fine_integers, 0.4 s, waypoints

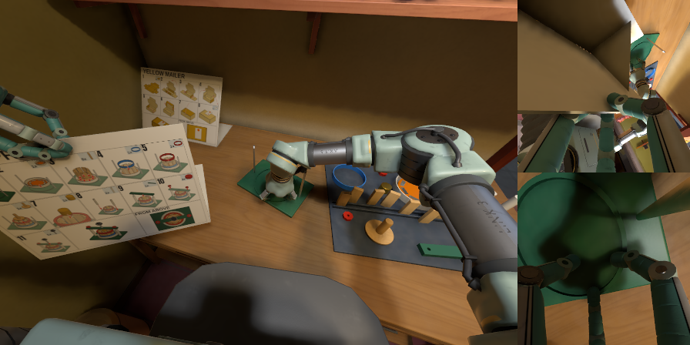R 531 8 28, 21 3 -98, -97 -14 -22, 52, tips 0 -43 147, 30 1 144, -30 0 143. L 332 403 363, 15 -56 -81, 99 9 12, 0, tips 0 14 145, 2 -3 146, -7 2 145. Base. Head 8 46. Camera 117 16 585, 68 9 -73, 14 -99 0
53112,807,2843,-22471,19408,-2100,5205,0,-4275,14657,2967,80,14361,-2964,7,14326,33243,40334,36266,17728,18726,-4382,8,0,1351,14463,188,-298,14566,-685,183,14454,0,0,0,1383,8025

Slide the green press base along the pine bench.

46274,-85,2584,-23318,18876,-1582,10834,0,-4225,14654,5611,4864,14282,-5337,4966,14227,32729,40247,36518,17733,18686,-4322,1190,0,-53,13688,-1973,1121,12711,1588,887,12870,-31,-3,0,1378,8024
